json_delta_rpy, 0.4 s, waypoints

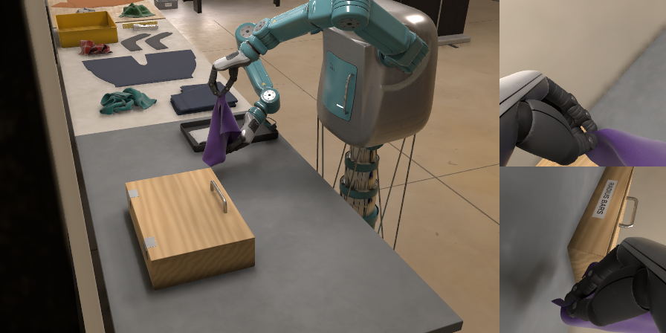R 527 -4 928, 75 -27 -60, 35 94 0, 0, tips 14 41 125, 22 48 125, 4 49 125. L 556 52 1152, 17 -3 -98, -97 17 -17, 0, tips 15 -42 122, 21 -55 124, 4 -54 124. Base. Camera 1010 1498 1736, -31 -82 -48, -94 35 0

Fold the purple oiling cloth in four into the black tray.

{"right": {"position": {"x": 3.8, "y": -14.8, "z": 4.6}, "rotation": {"roll": 0.6, "pitch": 1.6, "yaw": -0.9}, "thumb": {"thumb_x": 3.2, "thumb_y": 20.4, "thumb_z": -8.1}, "index": {"index_x": -2.7, "index_y": -11.5, "index_z": -4.8}, "middle": {"middle_x": 0.3, "middle_y": -5.8, "middle_z": -3.0}}, "left": {"position": {"x": 2.6, "y": 5.0, "z": -2.8}, "rotation": {"roll": 0.0, "pitch": -0.3, "yaw": 0.2}, "thumb": {"thumb_x": 2.2, "thumb_y": -12.1, "thumb_z": -4.9}, "index": {"index_x": -1.1, "index_y": 8.9, "index_z": -3.6}, "middle": {"middle_x": 0.2, "middle_y": 2.7, "middle_z": -1.2}}}
